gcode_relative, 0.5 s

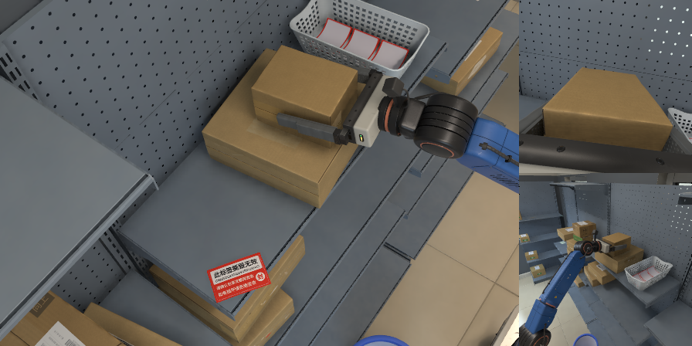R 959 158 1418, 97 14 -17, 15 -99 -1, 128. Camera 505 724 2279, 40 -37 -84, -79 -61 -11

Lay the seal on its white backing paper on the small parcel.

G91 G1 X-29.0 Y-4.6 Z1.9
